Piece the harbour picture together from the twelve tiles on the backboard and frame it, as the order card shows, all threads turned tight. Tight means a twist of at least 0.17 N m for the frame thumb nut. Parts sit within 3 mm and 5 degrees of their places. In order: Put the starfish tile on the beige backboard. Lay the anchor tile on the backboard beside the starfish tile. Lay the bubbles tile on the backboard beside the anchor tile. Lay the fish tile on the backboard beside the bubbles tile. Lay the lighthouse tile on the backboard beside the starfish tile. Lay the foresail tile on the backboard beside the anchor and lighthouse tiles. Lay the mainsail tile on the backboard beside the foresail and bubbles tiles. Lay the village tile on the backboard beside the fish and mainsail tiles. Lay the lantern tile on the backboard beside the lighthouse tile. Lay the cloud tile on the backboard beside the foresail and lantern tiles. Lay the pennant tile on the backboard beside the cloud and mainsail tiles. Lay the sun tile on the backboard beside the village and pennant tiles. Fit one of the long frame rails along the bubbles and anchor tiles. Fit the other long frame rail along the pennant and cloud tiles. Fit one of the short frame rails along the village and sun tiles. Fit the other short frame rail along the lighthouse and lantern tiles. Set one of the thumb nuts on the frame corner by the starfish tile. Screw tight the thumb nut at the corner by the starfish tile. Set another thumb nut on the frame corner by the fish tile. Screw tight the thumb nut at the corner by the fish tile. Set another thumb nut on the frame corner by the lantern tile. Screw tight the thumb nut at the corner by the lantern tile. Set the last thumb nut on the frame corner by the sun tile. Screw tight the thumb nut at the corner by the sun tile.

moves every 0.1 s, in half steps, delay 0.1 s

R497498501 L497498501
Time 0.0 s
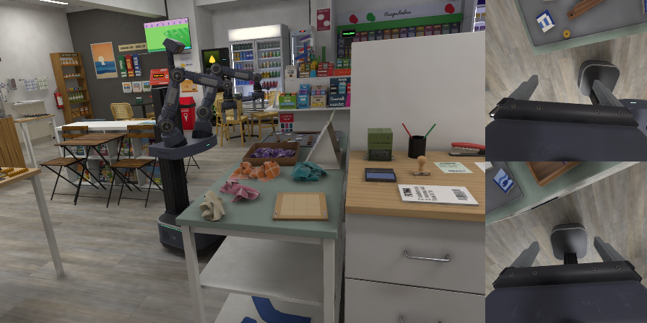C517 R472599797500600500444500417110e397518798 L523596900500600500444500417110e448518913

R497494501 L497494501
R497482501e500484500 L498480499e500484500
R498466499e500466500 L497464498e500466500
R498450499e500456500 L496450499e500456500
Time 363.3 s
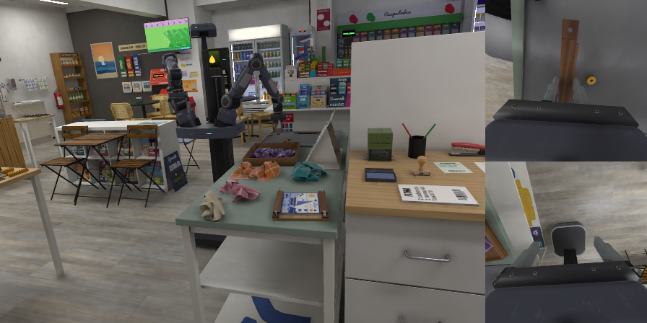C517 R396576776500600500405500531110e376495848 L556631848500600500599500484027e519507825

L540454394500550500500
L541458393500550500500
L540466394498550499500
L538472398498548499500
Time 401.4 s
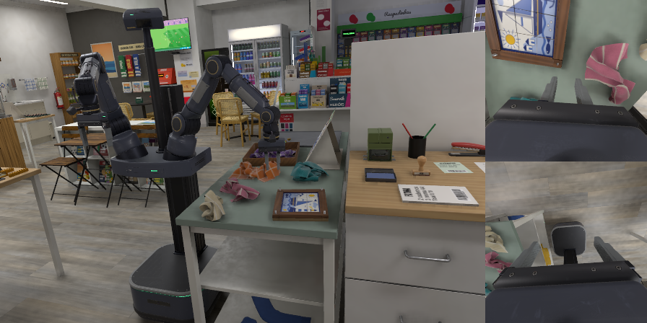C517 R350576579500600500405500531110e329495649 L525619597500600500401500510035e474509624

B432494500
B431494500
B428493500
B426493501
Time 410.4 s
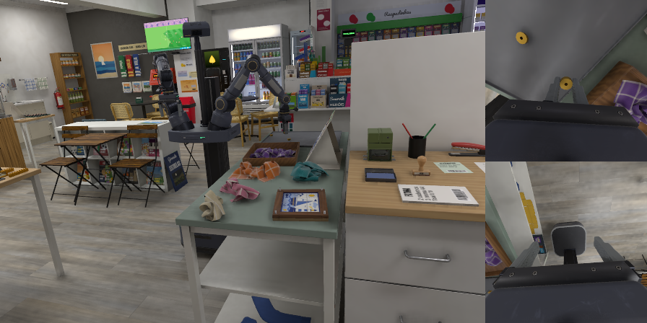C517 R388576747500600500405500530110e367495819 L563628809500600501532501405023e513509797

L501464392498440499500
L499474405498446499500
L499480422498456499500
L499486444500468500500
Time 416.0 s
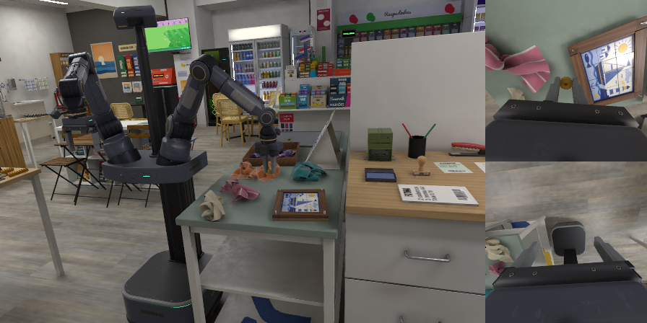C517 R345576557500600500405500531110e325495629 L521619582499600500583501445023e462509593

L501512402498446499500
L499518393498442499500
L501522392500440500500
L499528393500440500500
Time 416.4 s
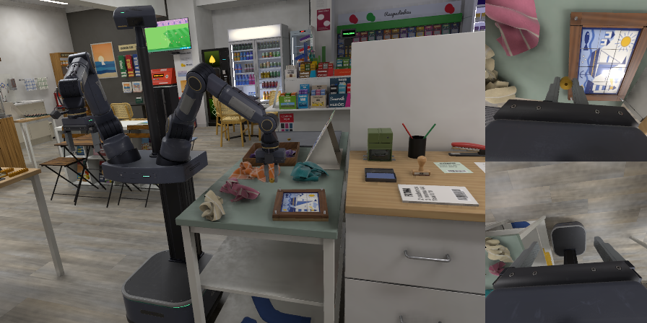C517 R345576557500600500405500531110e325495629 L521623557499600500599501487023e459520577

L500530396498442499500
L499528412498450499500
R499498504 L499524434498462499500
L499516458500476500500
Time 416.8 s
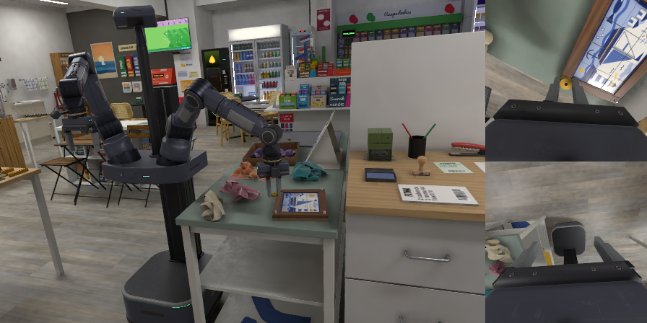C517 R345576557500600500405500531110e325495630 L521630538500600500597500523023e458534567

L501506481500488500500
L499500497498494499500
L499498502
hold
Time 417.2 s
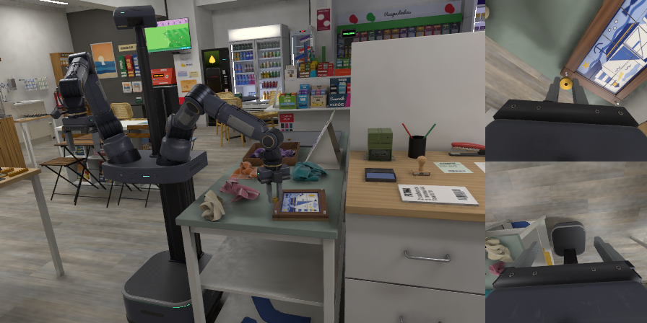C517 R346576557500600500405500531110e325495630 L521631535500600500596500529023e458536566

hold
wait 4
L501502503
L501508503
L499516502
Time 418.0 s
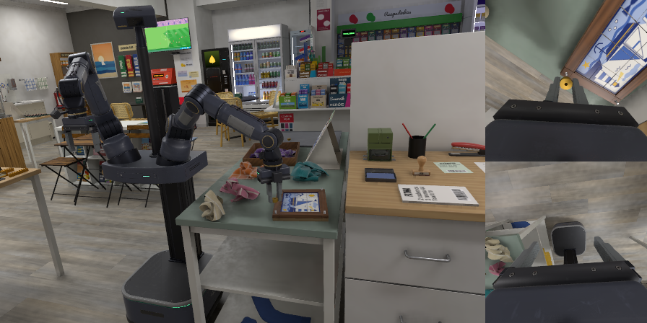C517 R346576557500600500405500531110e325495630 L521632535500600500596500529023e458536565

L499522502
L499526502500500500500
L501524503
L499518502
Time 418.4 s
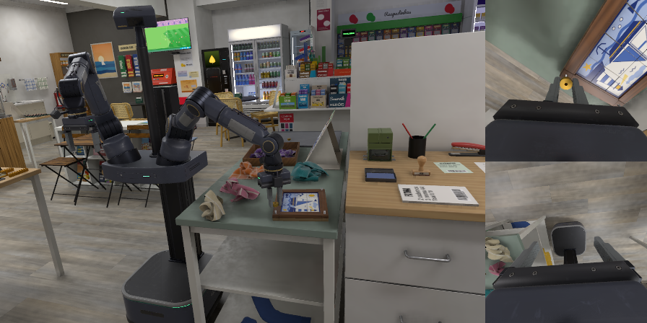C517 R346576557500600500405500531110e325495630 L521636535500600500596500529023e459539565

L499514502
L499510502
L499508502
L499508502
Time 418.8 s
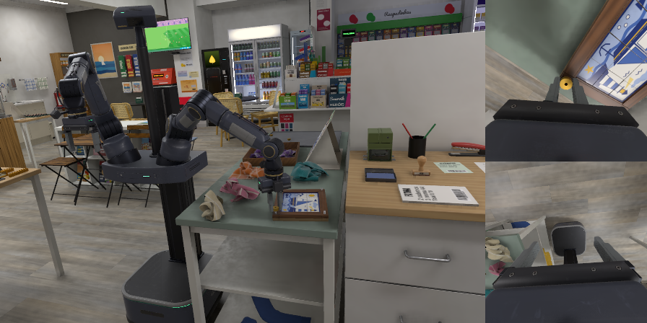C517 R346576557500600500405500531110e325495630 L521640535500600500596500529023e460541564

L498506503
L498502503
hold
hold
L498500503500522500500
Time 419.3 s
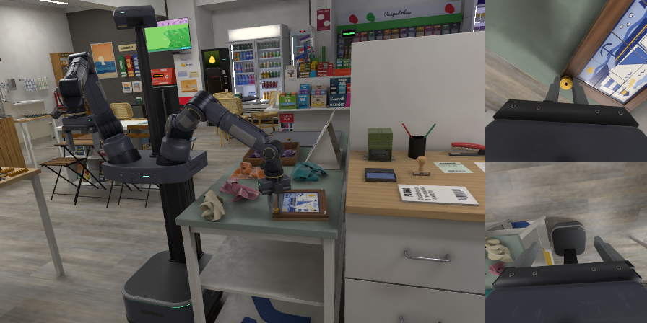C517 R346576557500600500405500531110e325495630 L521641535500600500596500529023e460542564

L498500503500548500500
L498500503500574500500
L498500503500596500500
L498500503500606500500
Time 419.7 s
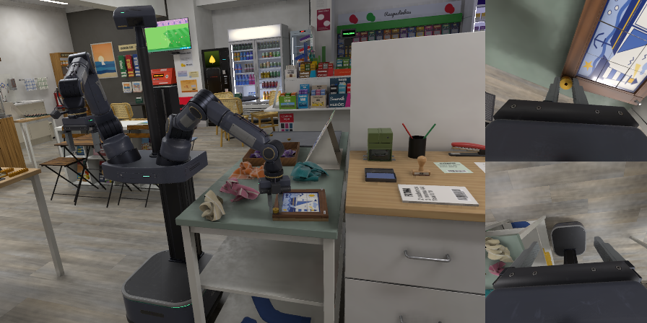C517 R346576557500600500405500531110e325495630 L521641535500600500600500498023e461541565

L499500502500610500500
L499500502500606500500
L499500502500610500500
L501500503499610502500
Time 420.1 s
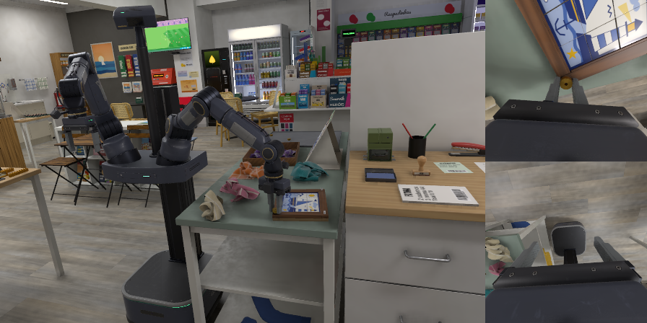C517 R345576557500600500405500531110e325495629 L521641535500600500563500422023e466538569

L501500503499608502500
L501500503500610500500
L499500502498610499500
L499500502498608499500
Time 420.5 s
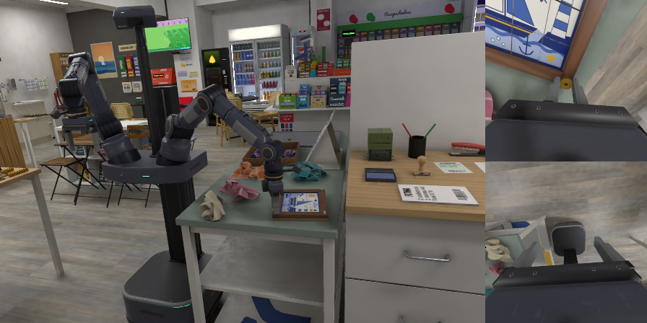C517 R345576557500600500405500531110e325495629 L521641535500600501499501400023e469537572

L499500502500608500500
L499500502500610500500
L499500502500610500500
L499500502499606502500
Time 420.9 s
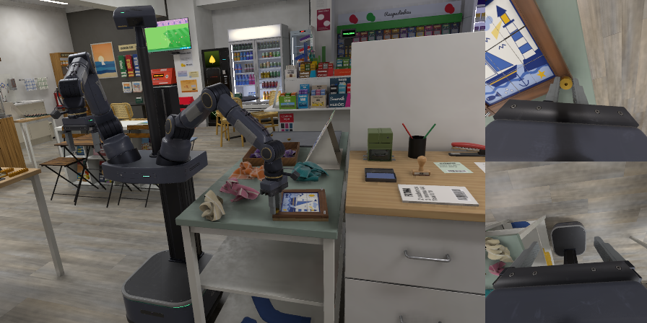C517 R346576557500600500405500531110e325495629 L521641535500600501428500431023e473536576

L499500502499610502500
L499500502497610501500
L499498502498606499500
L499498502500608500500
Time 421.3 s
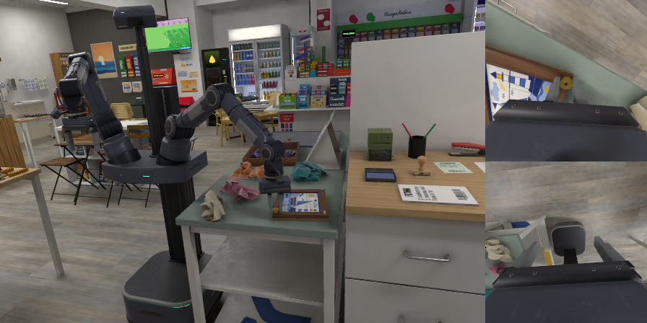C517 R346576557500600500405500531110e325495629 L521641535500600500400500501023e477535580

L499498502500610500500
L499498502499608502500
L499498502499606502500
L499498502498608499500
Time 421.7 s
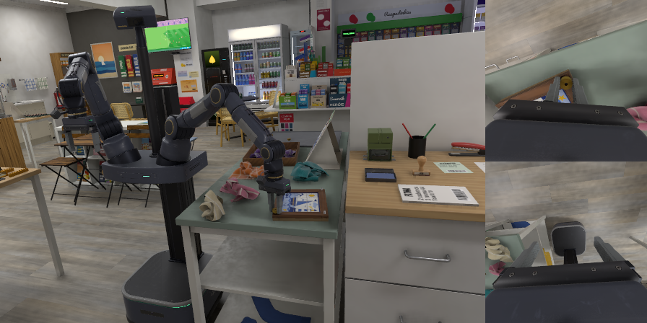C517 R346576557500600500405500531110e325495629 L521641535500600500430499571023e480536583

L499498502498608499500
L499498502500606500500
L499498502499602502500
L498498503499586502500
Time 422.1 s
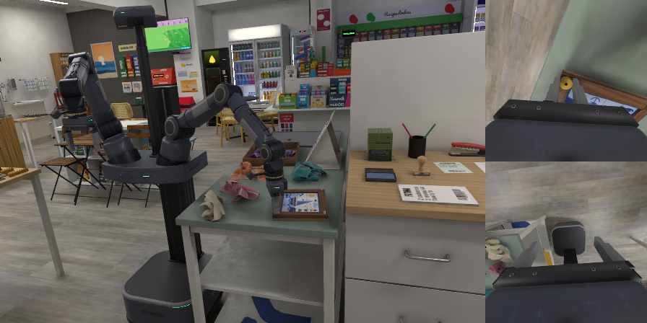C517 R346576557500600500405500531110e325495629 L521642535500600500511500599023e485537588

L498498503500562500500
L498498503500534500500
L498498503500512500500
hold
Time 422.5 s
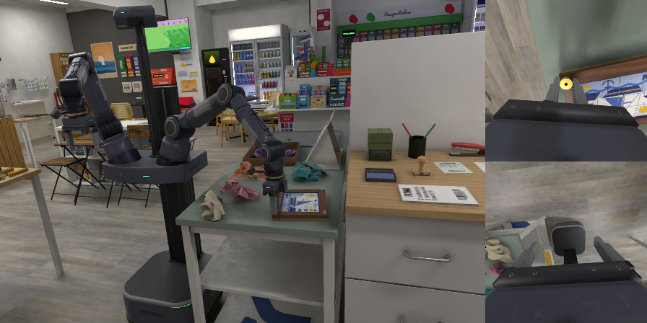C517 R346576557500600500405500531110e325495629 L521642535500600500547500588023e486538589

hold
L498498503500500500511
hold
hold
hold
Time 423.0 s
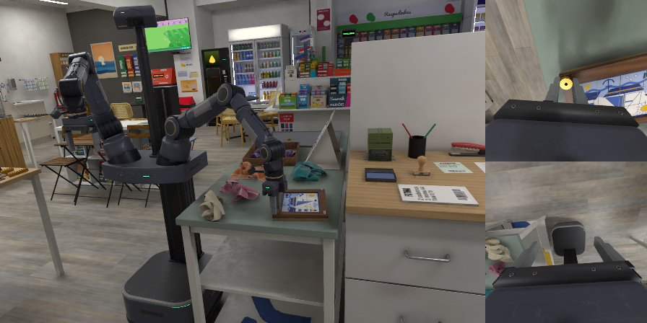C517 R346576557500600500405500531110e325495630 L521642535500600500548500588023e486538589

hold
hold
L499498502500488500500
L499498502500466500500
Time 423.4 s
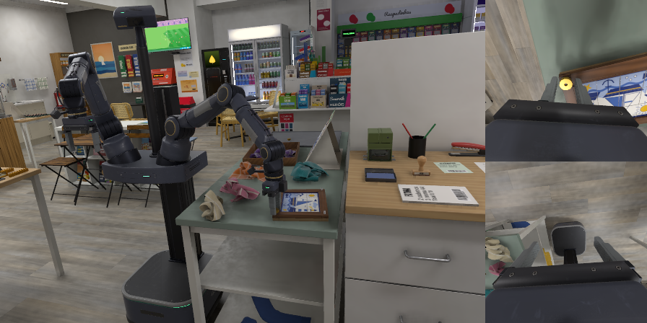C517 R346576557500600500405500531110e325495630 L521642535500600501547500588034e486538589

L499498502498440499500
L499496502498414499500
L499496502500398500500
L499498502500392500500
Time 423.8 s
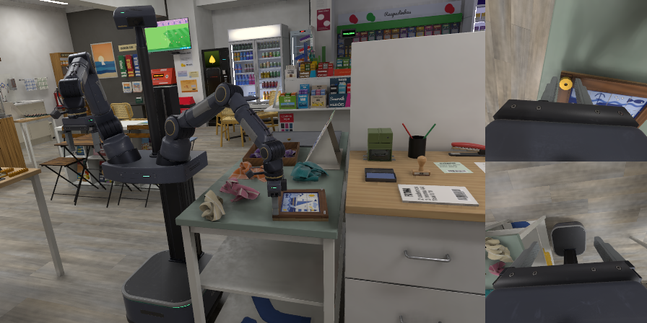C517 R346576557500600500405500531110e325495629 L521642535500600500500500600034e484537588

L499498502500392500500
L499498502500392500500e478498475
L499498502500392500500
L499498502500394500500
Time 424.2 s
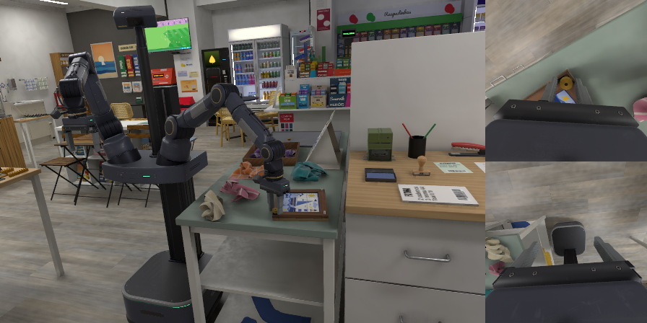C517 R346576557500600500405500531110e325495630 L521642535500600500422500563034e479536582

L499498504500394500500
L498498503500392500500
L499498502500392500500
L499498502502392501500
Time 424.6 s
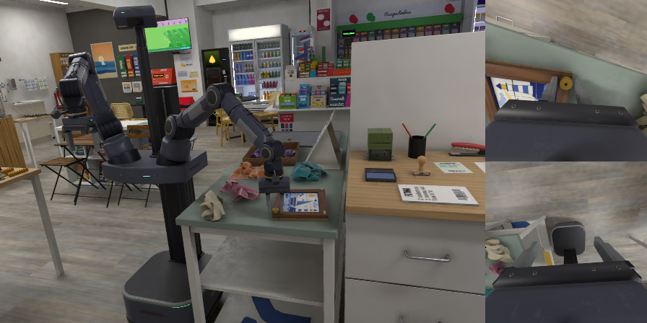C517 R346576557500600500405500531110e325495630 L521642535500600500400500500034e476535580

L499496502502392501500
L499496502500392500500
L498498503500392500500
L498500503500396500500
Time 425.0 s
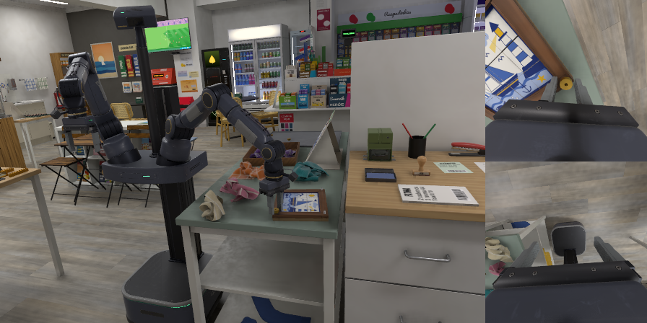C517 R346576557500600500405500531110e325495630 L521642535499600500437500423034e472536575

L499498502501392498500
L499496502501394498500
L499496502500390500500
L499498504500392500500
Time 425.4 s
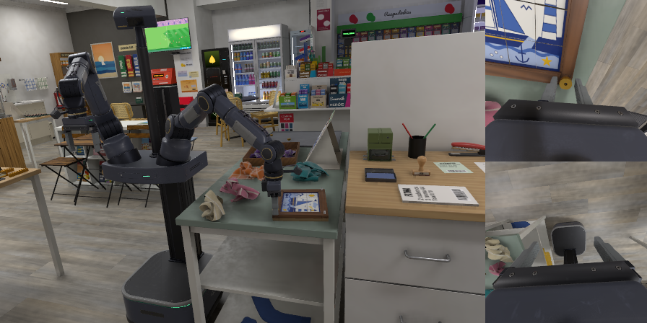C517 R346576557500600500405500531110e325495630 L521641535500600500500500400034e469537572

L499498502500392500500
L499498502500392500500
L499498502500392500500
L499498502500392500500
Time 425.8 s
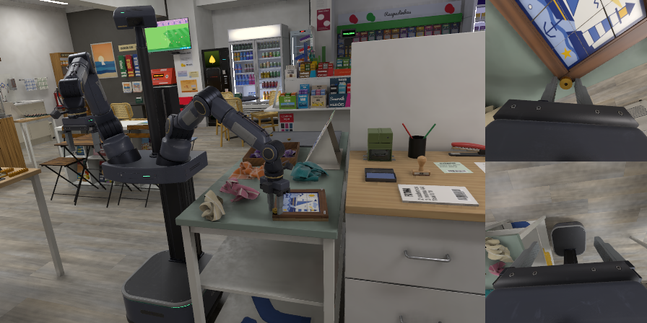C517 R346576557500600500405500531110e325495630 L521642535499600500571501429034e465539568

L499498502500392500500
L498498503501394498500
L498498503501404498500
L499498502500428500500
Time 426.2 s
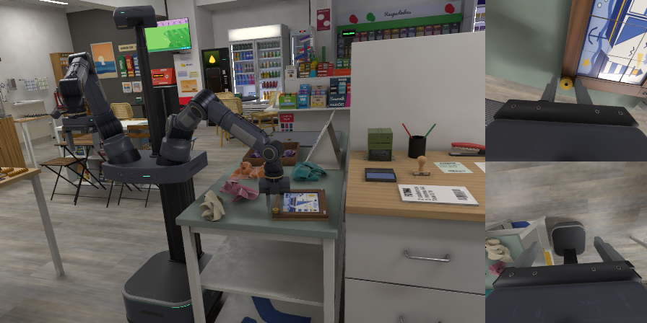C517 R346576557500600500405500531110e325495630 L521642535500600501600500508034e461541564

L499498502498454499500
L501498503500480500500
L499498502500494500500
L501498503
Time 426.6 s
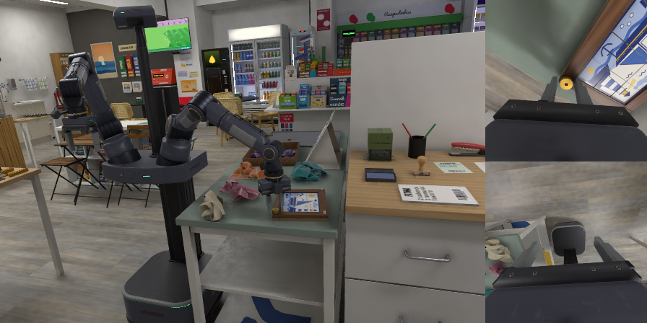C517 R346576557500600500405500531110e325495630 L521642535500600500596500529034e460542564

hold
hold
L498498503500500500482
hold
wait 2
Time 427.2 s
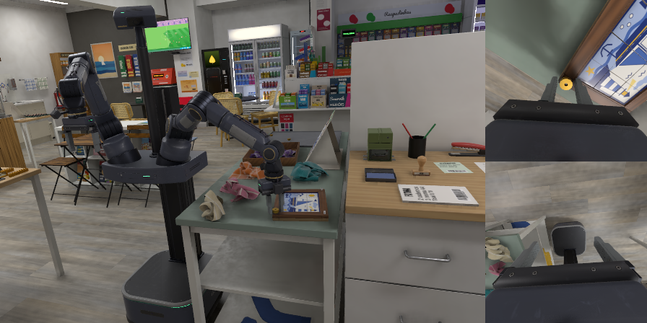C517 R346576557500600500405500531110e325495630 L521642535500600500596500529032e460542564

hold
hold
L499496502500504500500
L499496502500522500500
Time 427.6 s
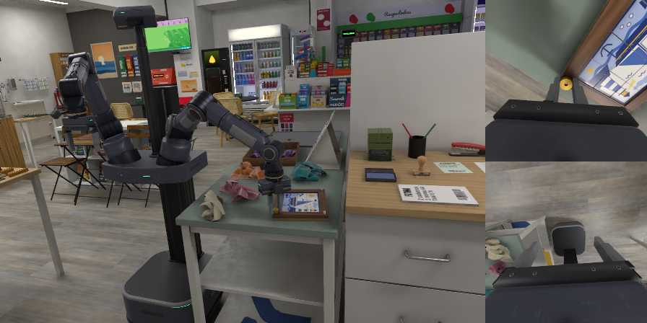C517 R346576557500600500405500531110e325495630 L521642535500600501596500528023e460542564

L499496502498546499504
L499496502498574499500
L499496502500594500500
L499496502500606500500
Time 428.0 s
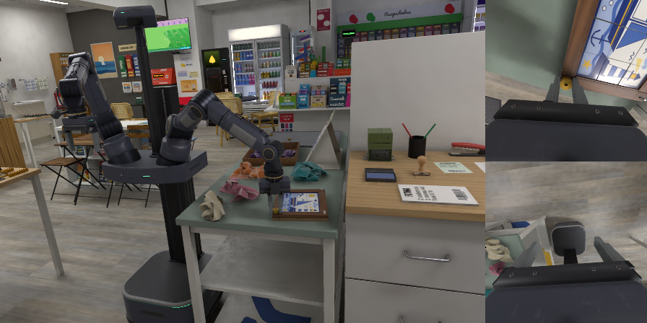C517 R346576557500600500405500531110e325495630 L521642535500600501598500479023e463540566

L499496502499608502500e514494512
L499496502499608502500
L499496502500606500500
L499496502500608500500
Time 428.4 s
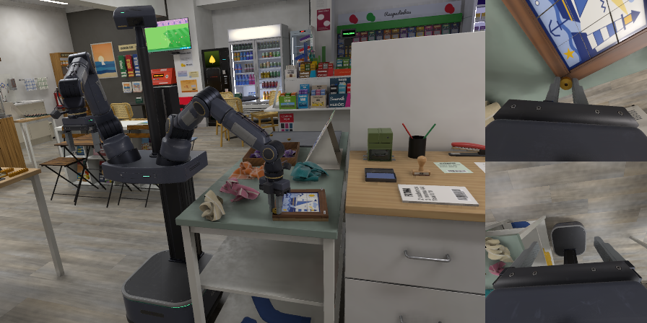C517 R346576557500600500405500531110e325495630 L521642535500600500563501422023e465539568

L499496502499608502500
L499496502499610502500
L499496502498608499500
L499496502498606499500
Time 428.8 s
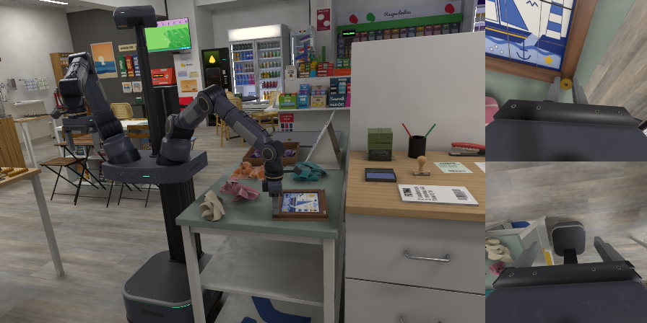C517 R346576557500600500405500531110e325495630 L521642535500600500480500402023e470537572

L499496502500608500500
L498496503500608500500
L498496503499610502500
L498496503499608502500
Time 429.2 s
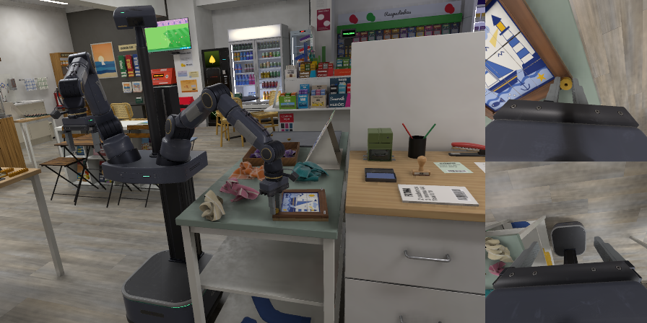C517 R346576557500600500405500531110e325495630 L521642535500600500422500438022e472536575

L499496502500608500500
L499496502500608500500
L499496502499606502500
L499496502499608502500
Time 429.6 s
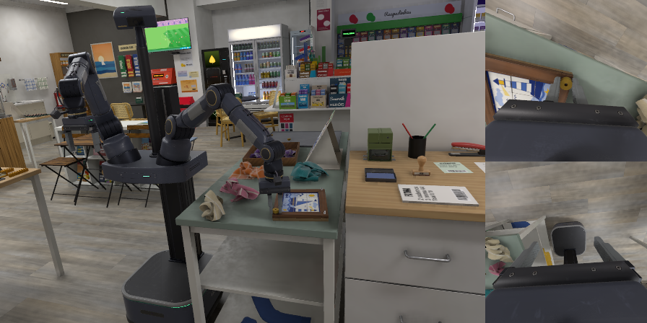C517 R346576557500600500405500531110e325495630 L521642535500600500401500512022e476536579

L499496502500606500500
L499496502500608500500
L499496502500608500500
L499496502500606500500
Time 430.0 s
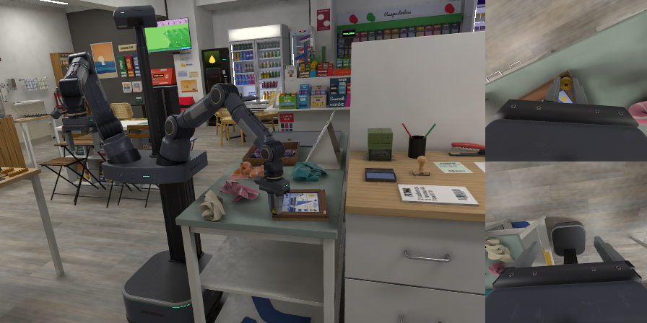C517 R346576557500600500405500531110e325495630 L521642535500600500446500584022e481536584

L499496502499608502500
L499496502499610502500
L499496502500604500500
L499496502498588499500
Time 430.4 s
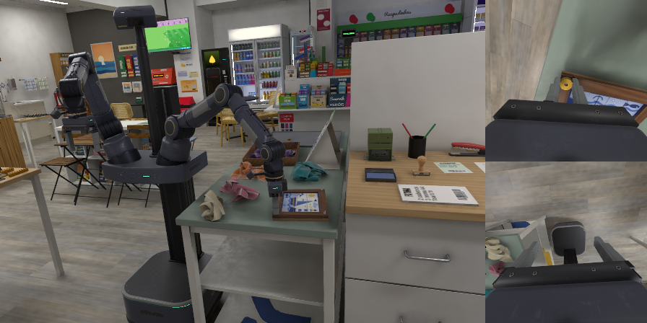C517 R346576557500600500405500531110e325495629 L521642535500600501519499598022e484537587

L499496502499564502500
L499496502499534502500
hold
L499496502498502499500
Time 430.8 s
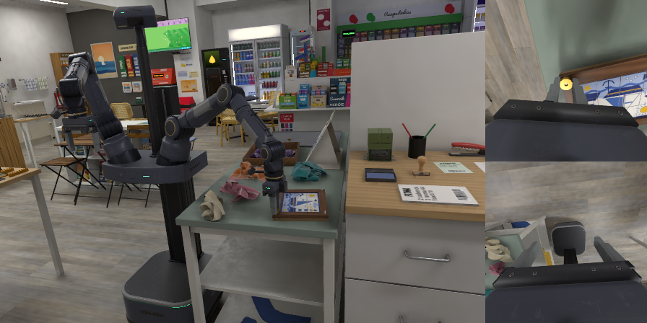C517 R346576557500600500405500531110e325495629 L521642535500600501547500588022e486538589

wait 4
L499494502
hold
hold
L498494503500500500512
hold
hold
hold
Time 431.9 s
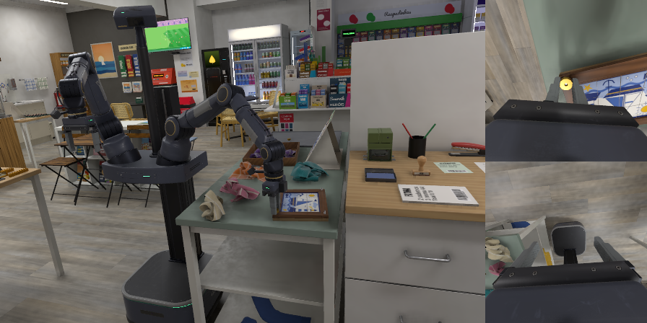C517 R346576557500600500405500531110e325495630 L521642535500600500548500588022e486538589

hold
L499498502
L499498502500488500500
L499498502500466500500
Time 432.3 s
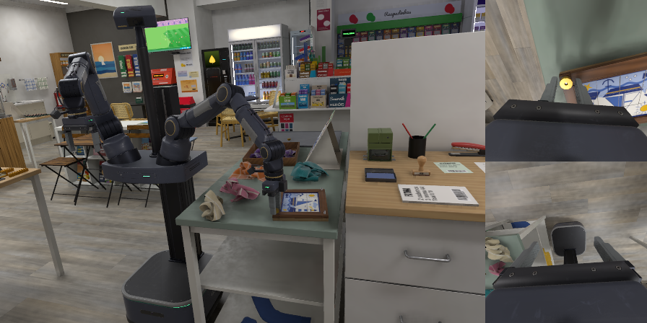C517 R346576557500600500405500531110e325495630 L521641535500600500547500588034e485537589

L498498503500440500500
L499498504500414500500
L499498502500398500500
L499498502500394500500
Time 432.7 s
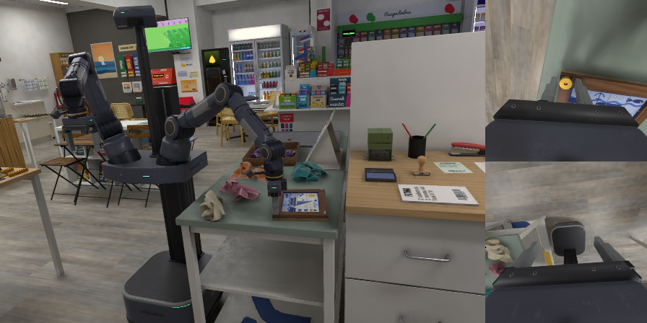C517 R346576557500600500405500531110e325495629 L521641535500600500499500600034e484537587

L499498502500394500500
L498498503500394500500
L499498502500392500500
L501498503501394498500
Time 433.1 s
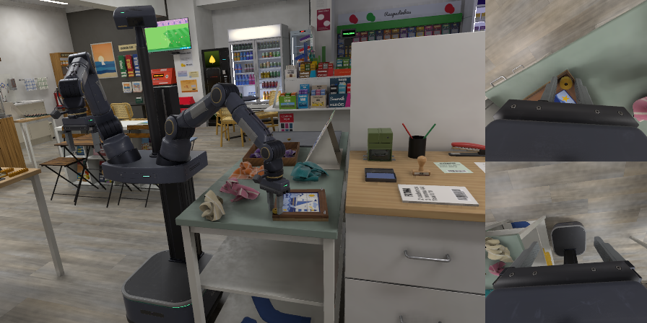C517 R346576557500600500405500531110e325495630 L521641535499600500422500563034e480536583

L499498502501392498500
L498496503500392500500
L498496503500392500500
L499498502500392500500
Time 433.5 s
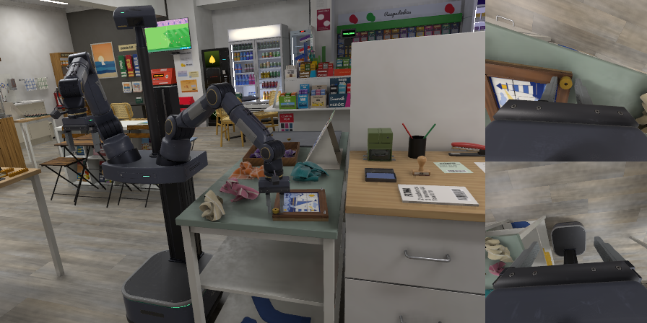C517 R346576557500600500405500531110e325495630 L521641535500600500400500500034e477535580

L499498502500392500500
L501498503500392500500
L499498502500394500500
L497498501500392500500
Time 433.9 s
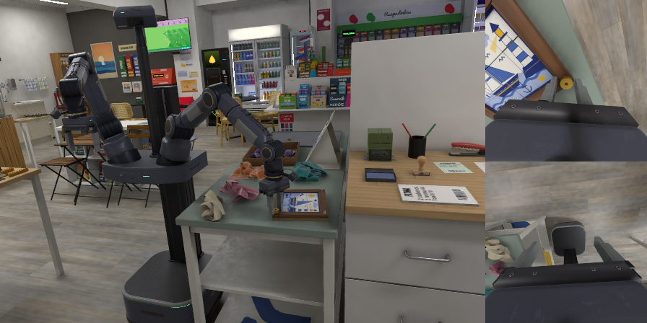C517 R346576557500600500405500531110e325495630 L521641535500600500437500422034e472536575

L498498503500394500500
L498498503500394500500
L499496502500390500500
L499496502500392500500
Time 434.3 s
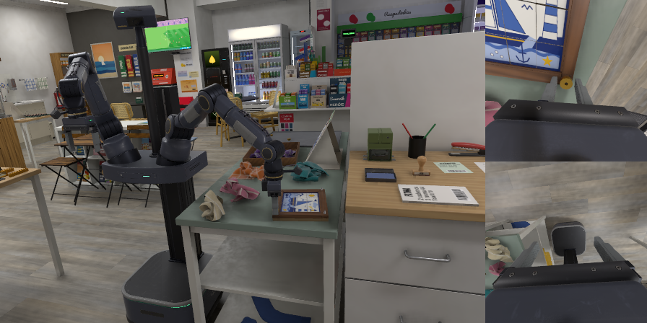C517 R346576557500600500405500531110e325495630 L521641535500600500511500401034e468537572

L499498502500394500500
L499498504500394500500
L499498502500394500500
L499498502500392500500e478516478
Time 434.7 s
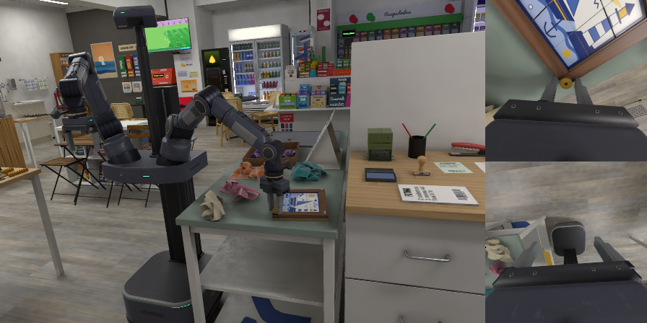C517 R346576557500600500405500531110e325495630 L521641535500600500571500430034e466538569

L499498502501394498500
L499498502501392498500
L498498503500406500500
L499496502500428500500
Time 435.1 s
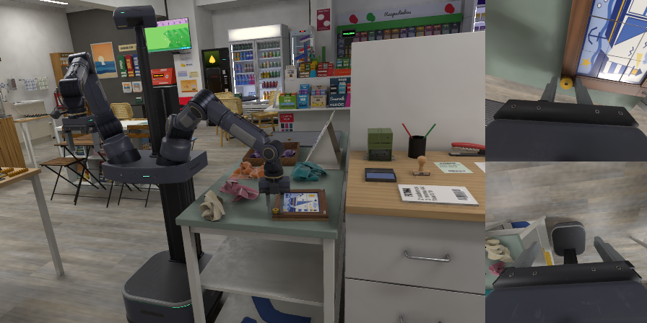C517 R346576557500600500405500531110e325495630 L521641535500600500600500507034e461541564

L501498503500452500500
L499498502500478500500
hold
hold
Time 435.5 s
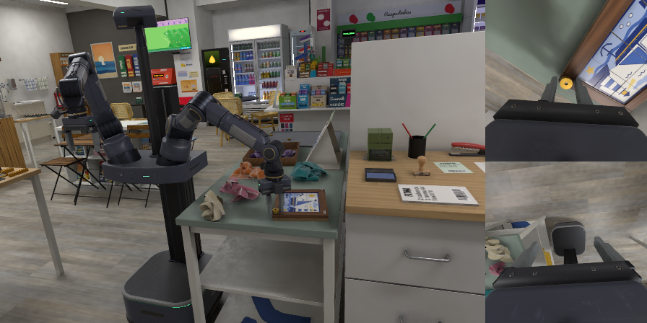C517 R346576557500600500405500531110e325495630 L521641535500600500596500528034e460542563

hold
hold
hold
L499500504
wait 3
